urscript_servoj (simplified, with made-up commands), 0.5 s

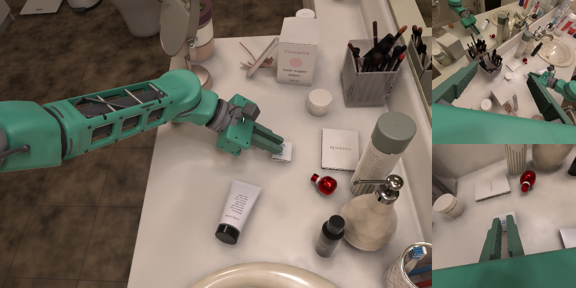R joints -54 -9 40 28 97 60 87, 428 59 24, 80 -11 -58, -14 -99 0, 12. L joints 35 -6 31 84 101 -126 147, 486 332 328, 47 -67 -57, -84 -54 -5, 104. Torso joints 485. Base. Camera 385 -345 642, -13 55 -82, 99 6 -11
right: servoj([-0.9415, -0.1519, 0.7033, 0.4879, 1.6973, 1.0438, 1.5169])
right: rq_move(226)
left: servoj([0.6069, -0.0999, 0.5426, 1.4689, 1.7663, -2.1988, 2.5669])
left: rq_move(0)
set_torso([0.485])
set_base([0.000, 0.000, 0.0000])

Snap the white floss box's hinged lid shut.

right: servoj([-0.9488, -0.1063, 0.6421, 0.4616, 1.6754, 1.0296, 1.5716])
left: servoj([0.6089, -0.1006, 0.5438, 1.4692, 1.7688, -2.2027, 2.5690])
